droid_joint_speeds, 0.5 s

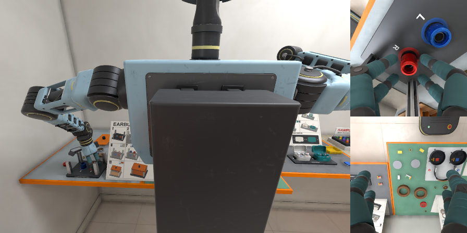R joints 109 94 -90 129 -79 105 127, 332 -359 380, 0 0 -100, 0 100 0, 112, tips 19 -66 131, 19 66 131, -19 66 131, -19 -66 131. L joints 48 75 -88 70 -77 47 27, 391 522 37, 7 -11 -99, 77 63 -2, 32, tips 18 24 131, 19 -24 130, -19 -24 131, -19 24 131. Torso joints 848. Base. Camera -335 54 590, 94 3 -35, 4 -100 0

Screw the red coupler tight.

[0.00, 0.00, 0.00, 0.00, 0.00, 0.00, 0.00, 0.00, 0.000, 0.000, 0.000, 0.000, 0.000, 0.000, 0.000, 0.000, 0.000, 0.000, 0.000, 0.000, 0.03, -0.03, -0.02, -0.03, -0.09, 0.08, 0.07, 0.71, 0.000, 0.000, 0.000, 0.000, 0.000, 0.000, 0.000, 0.000, 0.000, 0.000, 0.000, 0.000, 0.000, 0.000, 0.000, 0.000]
